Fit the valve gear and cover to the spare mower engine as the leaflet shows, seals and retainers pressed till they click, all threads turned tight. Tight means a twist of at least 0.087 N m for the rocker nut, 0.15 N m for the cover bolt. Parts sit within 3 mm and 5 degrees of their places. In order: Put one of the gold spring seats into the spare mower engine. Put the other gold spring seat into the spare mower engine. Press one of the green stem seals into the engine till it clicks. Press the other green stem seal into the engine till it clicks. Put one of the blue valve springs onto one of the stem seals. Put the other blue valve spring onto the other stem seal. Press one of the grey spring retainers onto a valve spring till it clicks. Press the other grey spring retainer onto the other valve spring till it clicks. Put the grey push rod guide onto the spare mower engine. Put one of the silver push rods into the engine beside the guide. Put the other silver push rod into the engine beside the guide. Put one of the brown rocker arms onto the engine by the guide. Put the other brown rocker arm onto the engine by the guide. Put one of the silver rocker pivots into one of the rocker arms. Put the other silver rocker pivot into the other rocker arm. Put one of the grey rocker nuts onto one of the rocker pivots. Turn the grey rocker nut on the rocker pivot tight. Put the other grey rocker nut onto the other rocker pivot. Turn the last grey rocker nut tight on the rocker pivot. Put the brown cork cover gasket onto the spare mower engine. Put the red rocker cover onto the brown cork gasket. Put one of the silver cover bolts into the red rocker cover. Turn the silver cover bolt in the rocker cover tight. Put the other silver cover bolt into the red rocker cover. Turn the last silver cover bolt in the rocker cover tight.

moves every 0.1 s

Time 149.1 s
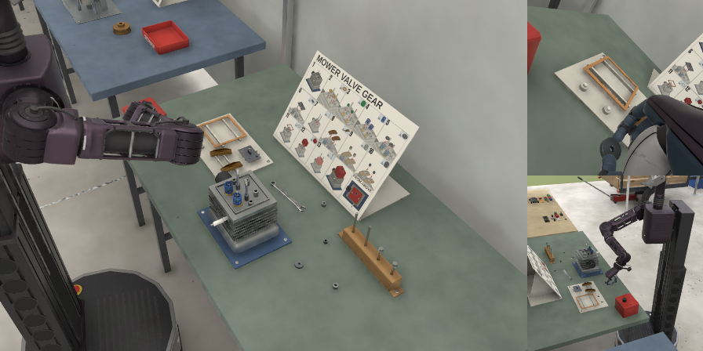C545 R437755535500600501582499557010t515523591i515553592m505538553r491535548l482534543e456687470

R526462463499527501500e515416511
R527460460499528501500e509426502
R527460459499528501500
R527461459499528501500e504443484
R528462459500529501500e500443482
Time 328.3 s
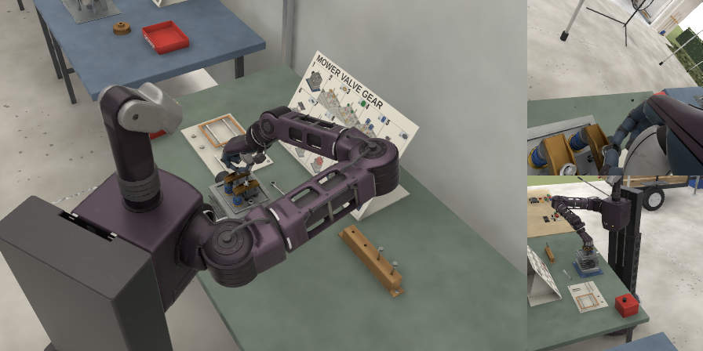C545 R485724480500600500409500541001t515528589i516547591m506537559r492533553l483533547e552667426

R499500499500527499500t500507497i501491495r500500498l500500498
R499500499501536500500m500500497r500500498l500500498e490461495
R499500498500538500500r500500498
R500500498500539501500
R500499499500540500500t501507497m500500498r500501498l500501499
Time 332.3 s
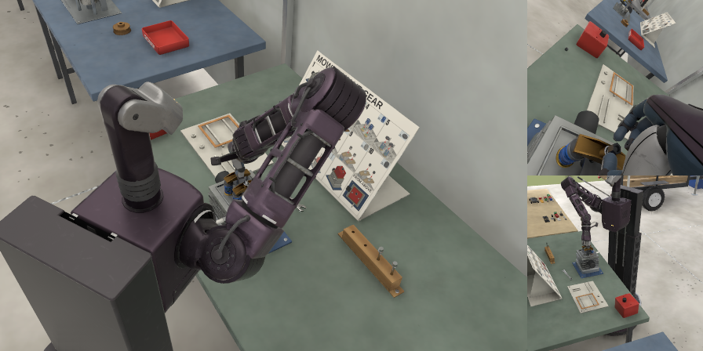C545 R485724479501600500474501596008t515525590i515554592m506536562r492534555l482533550e529632428

R500499502501472500500
R499499502500485500500
R499500501499491500500
R498499501500491501500
R498499501501491501500
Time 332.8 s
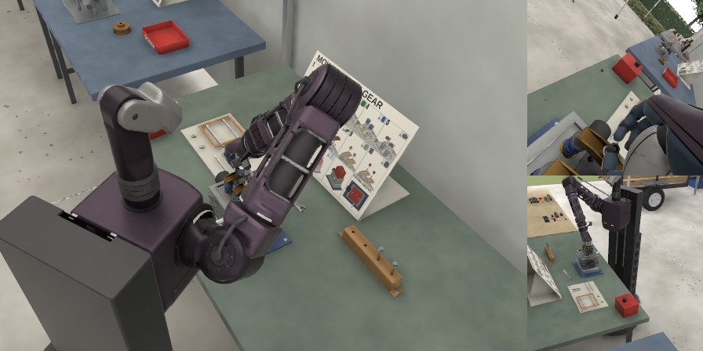C545 R485724480500600500436500577008t515525590i515554592m506536562r492534555l482533550e527630428

R499500500500491500500e500501501
R500501500499491499500e502503501
R499500500499490499500
R499500500500490499500
R500500500500490500500e505505501
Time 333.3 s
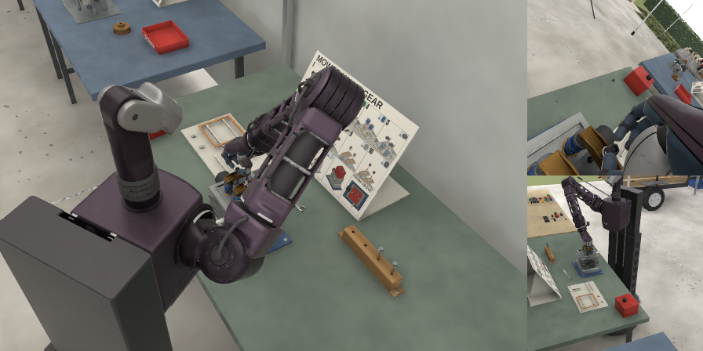C545 R485724480500600500426500567009t515525590i515554592m506536562r492534555l482533550e529632428

R499500500500490500500
R497499500500477500500
R497500500500460500500
R497500500500447500500e517535515
R499500500500443499500
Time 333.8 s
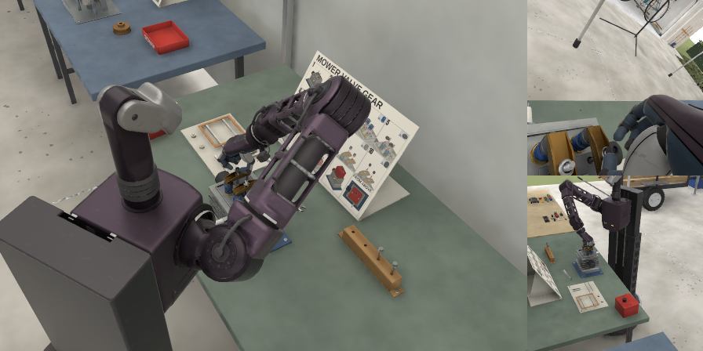C545 R484724480500600501402500522009t515525590i515554592m506536562r492534555l482533550e533640432

R499500499499442499500
R498500499499443499500e491532529
R497500499499457500500
hold
R498500499500495500500e499505503
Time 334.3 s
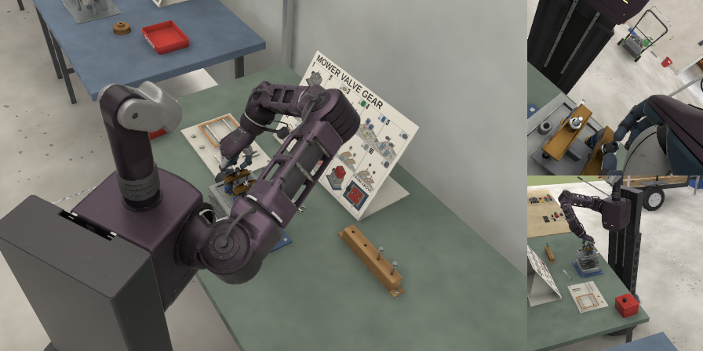C545 R484724480500600500415500448009t515525590i515554592m506536562r492534555l482533550e531652442

Re501503500
hold
hold
R499499499499498499500
R499499498499495499500t500504500i500495500
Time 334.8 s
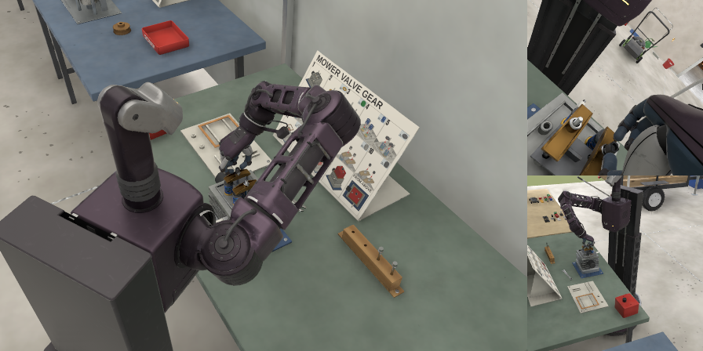C545 R484724479500600500416500446009t515525590i515554592m506536562r492534555l482533550e531653442

hold
Rt500504500i501495500
Rt500498500i501495500
Rt500497500i501495500
Ri500499500
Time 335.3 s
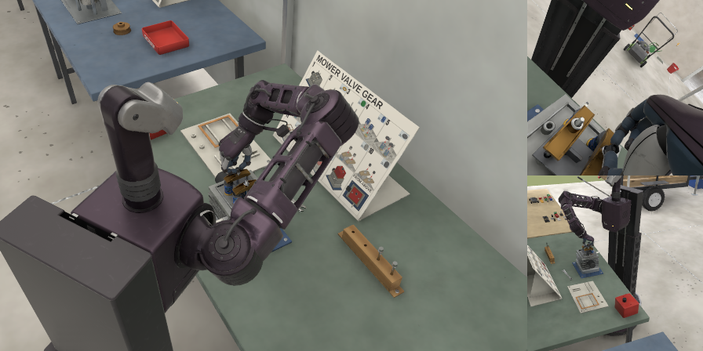C545 R484724479500600500418500443004t515526591i516547592m506536562r492534555l482533550e531653443

Rt500502499i500498498
Rt501507497i501495496m500500498r500500498l500500498
Rt500509496i501493495m500500497l501500498
Ri501493496r500500497
Ri501492496m500500497l501500498
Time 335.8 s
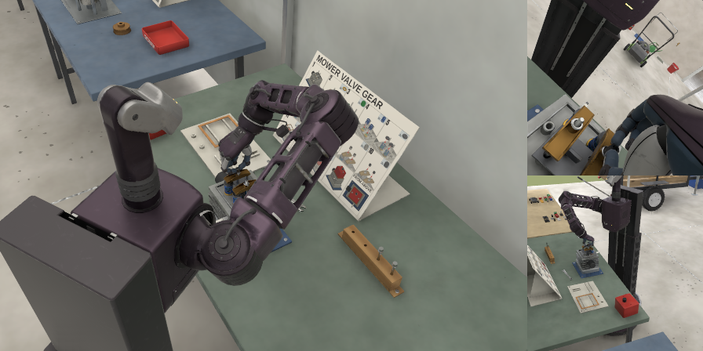C545 R484724479501600500417500444002t515528589i515547591m506536559r492534553l482533548e531653443

Rr500500498e496495501
Rm500500497r500500498l500500498e492490502
R499500500500505500500t501507497r500500498l500500498
R499500501500523500500
R499500501500543500500m500500498r500500498l500500498
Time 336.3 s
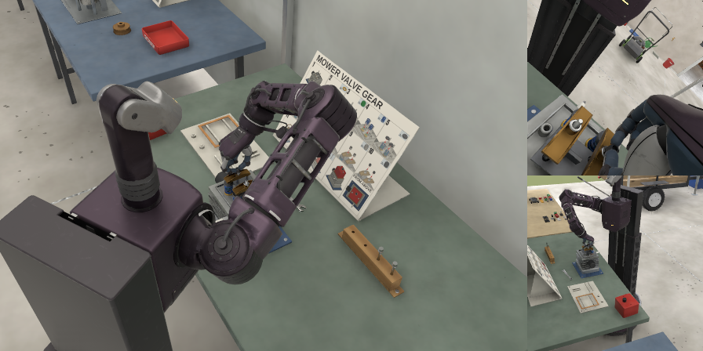C545 R484724479500600500415500448002t515528590i515547591m506537556r492533550l482533545e530650441

R500500501501554500500
R500499500501557500500
R500499500500557500500m500501498r499501499l500501499
R500499500500553500500
R500499500500537500500
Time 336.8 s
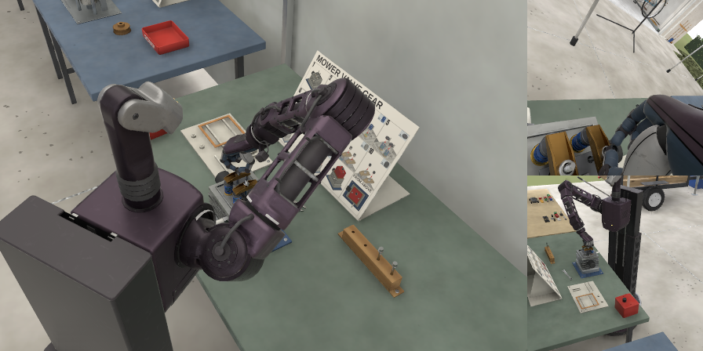C545 R484724480500600500409501542002t515528590i515547592m506537553r492534548l482534543e533637430

R500499499500521500500
R500500499500512500500i502491495r500501499l500501499
R500500499500509499500
R499500499500509499500
R499500499500509500500
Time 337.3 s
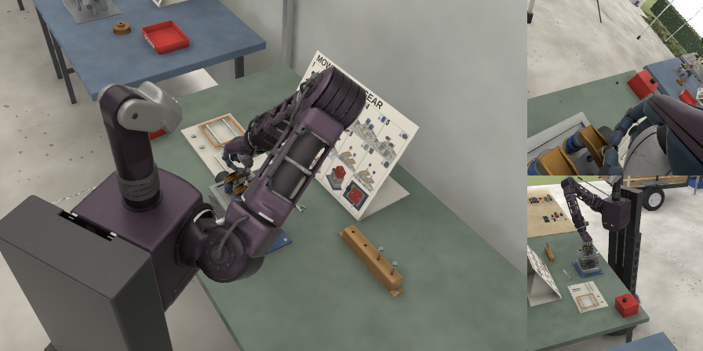C545 R485724480501600500423501564002t515528590i517547592m506538553r492535547l482535542e529632428

R499500499500509500500
R499500499500508500500
R497499499500508501500
R498499499500509500500
R499500499500509499500e496497499
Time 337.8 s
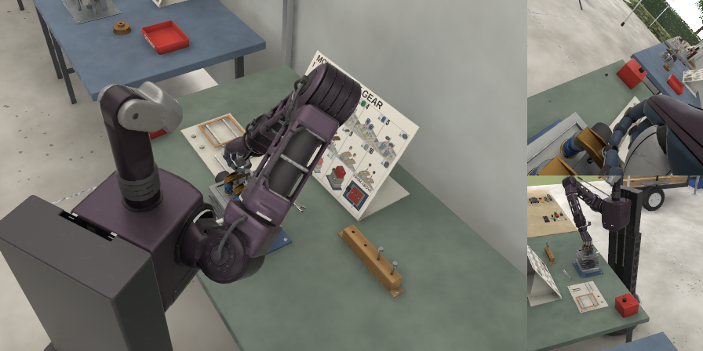C545 R485724480500600500434500575002t515528590i517546592m506538553r492535547l482535542e526629428

R499500499500510499500
R500500499500522499500
R500500499500540500500
R499500499501552500500e505510508
R500500498501557500500e507521516
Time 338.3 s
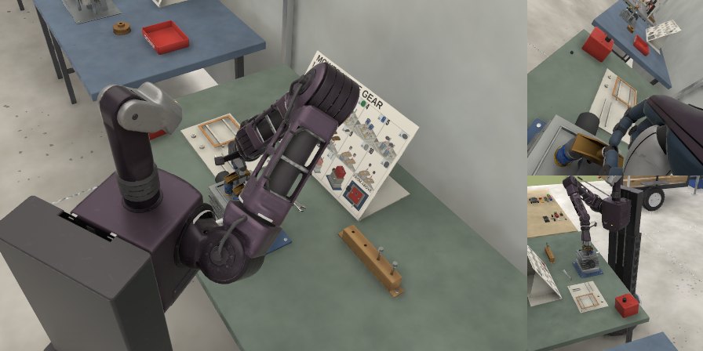C545 R485724480500600500477500597002t514528590i517546592m506538553r492535547l482535542e527630429

R500500498500557500500e503527524
R499500498500557500500e489522529
R498500498500557500500
R498500498501557500500e453495525
R498500498501557500500
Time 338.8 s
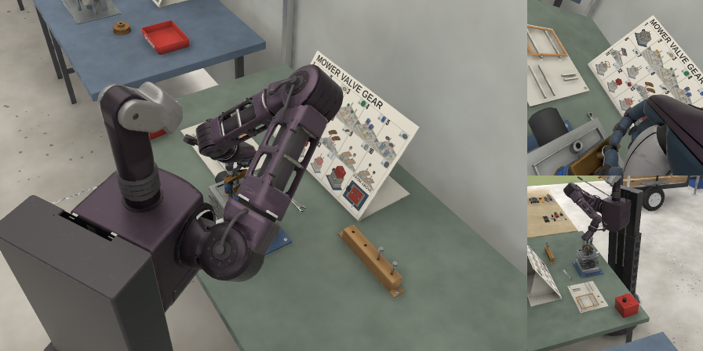C545 R486724479500600499566501575002t515528590i517546592m506538553r492535547l482535542e519638441

R497499498501558499500
R497499498501558500500e465505516
R497500499501557500500e461499512
R497500499501557499500e460496508
R497499499501556499500t501506498i500492494r500501500e463498506
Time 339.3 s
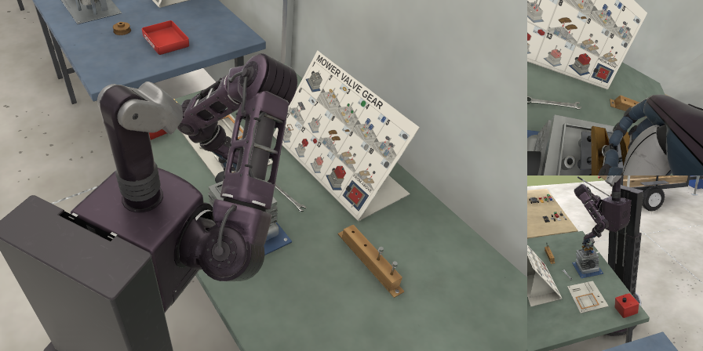C545 R485724478501600499600499498002t515528590i517546592m506538553r492535547l482535542e500637448

R497499500501542500500t501503499i500496497e475499503
R498499500501521500500t500499500i501500500r500499500
Rt500497500i502502500r500499500
Rt500495501i501504500
Rt499495500i499508499m500499503r500500502l500500502
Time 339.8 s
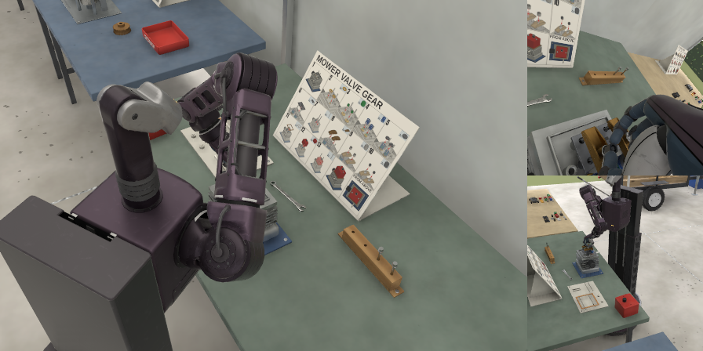C545 R485724478501600500588499452006t515526590i517549592m506538553r492535547l482535542e493637449

R499500500t499499500m500500505r500499505l500499502
Ri498504500m500500505r500499504l501498505
Ri498500500m499500505l500499503
R500500499500484500500m499500504r500500502l501498503e509499498
R501500499499462500500m500500504l500499502e523500496
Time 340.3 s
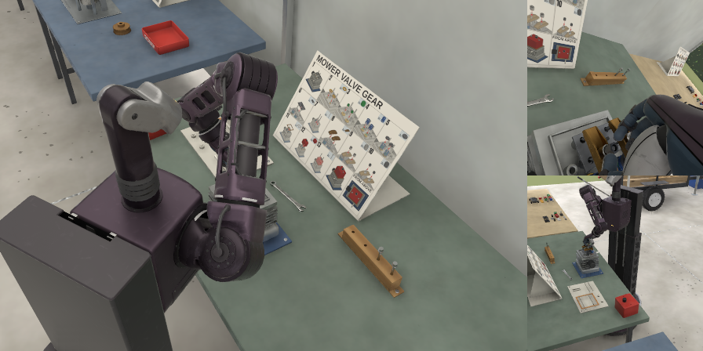C545 R485724478501600500591499458009t514524590i515555592m505537560r492534552l482533547e494637449

R501500499499446501500r500500502l501499502e535502495
R501500500499441501500r500500502e542505493
R500500501500439500500l500500501
R500500502501440500500r500500502e529491483
R499499501500440500500r500500501
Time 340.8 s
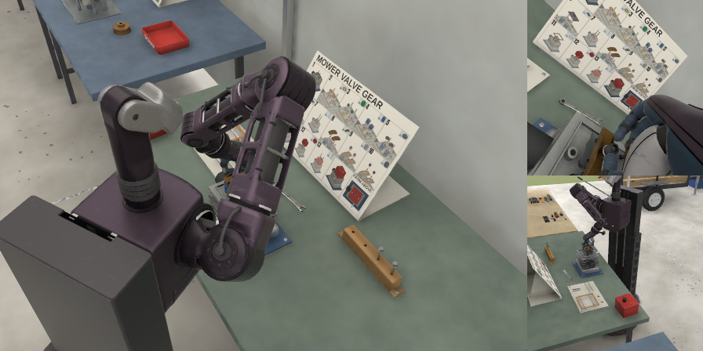C545 R485724479501600499586500551009t514525590i515554592m506537562r492534555l482532549e511637444

R498499500499440500500l500501501e550505478
R499500501500440501500
R500500502500440501500
R500500501500441500500
R499500501500442500500
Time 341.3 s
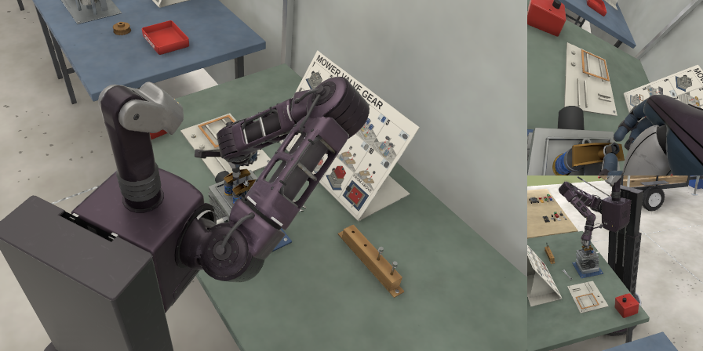C545 R485724479501600499512501599009t514525590i515554592m506537562r492534555l482533550e534640432

R499499501500454501500e522504479
R499499502500471501500
R499500502500485501500
R499500501500490500500
R499500500500490500500
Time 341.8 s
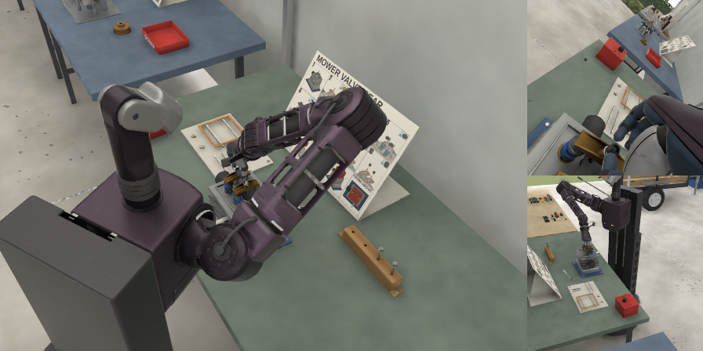C545 R485724479501600500453500588009t514525590i515554592m506537562r492534555l482533550e539640426

R499499500500490500500
R499500500499490500500
R499500501499490500500
R498500500500490500500
R498499500500491500500
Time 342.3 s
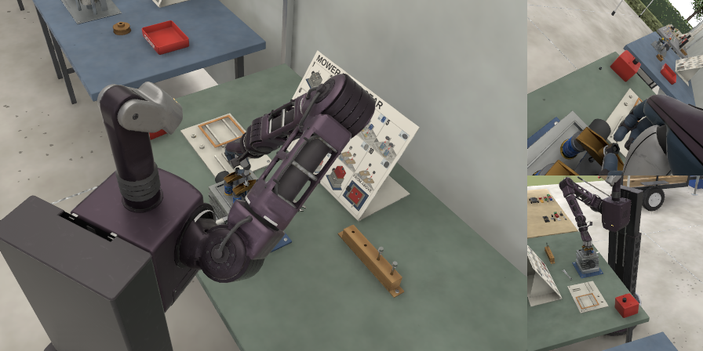C545 R485724479500600500439501579009t514525590i515554592m506537562r492534555l482533550e532634427

R492501505503491500500e510515503
R494501504502491500500e544547496
R502500499499483500500e570588487
R506499498497472499500e553586490
R503500498497464499500t499502499e529572498
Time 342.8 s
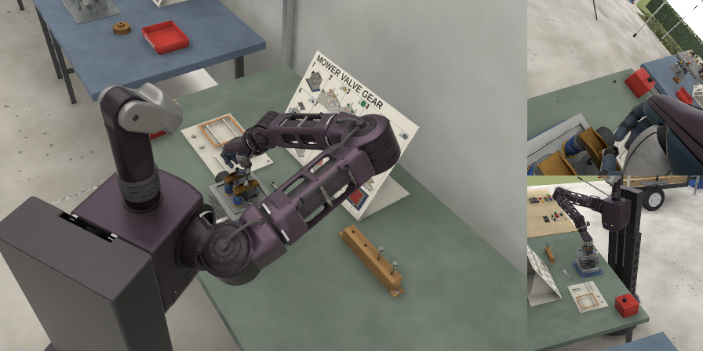C545 R485724480501600500421501561010t515524590i515554592m506537562r492534555l482533550e549657425

R498499499499469500500e510548505
R497499499500483501500
hold
R500500499500499500500
hold
